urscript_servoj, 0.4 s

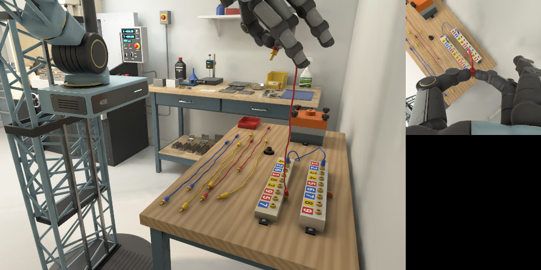R joints 82 54 92 102 141 -54 -120, 718 -167 1330, 40 38 -83, 69 -73 0, 5, tips 0 -17 158, 30 95 176, 0 11 161, -30 94 177. Torso joints 649. Base. Camera 775 -762 1350, -32 88 -35, 94 34 0
servoj([1.4250, 0.9489, 1.6051, 1.7885, 2.4690, -0.9458, -2.0900])
rq_move(247)
set_thumb([0.000, -0.017, 0.158])
set_index([0.030, 0.095, 0.176])
set_middle([0.000, 0.011, 0.161])
set_ring([-0.030, 0.094, 0.177])
set_torso([0.649])
set_base([0.000, 0.000, 0.0000])

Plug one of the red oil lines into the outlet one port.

servoj([1.4381, 0.9489, 1.6167, 1.7965, 2.4762, -0.9342, -2.0827])
rq_move(255)
set_thumb([0.000, -0.007, 0.153])
set_index([0.030, 0.092, 0.177])
set_middle([0.000, -0.005, 0.151])
set_ring([-0.030, 0.092, 0.177])
set_base([0.000, 0.000, -0.0001])
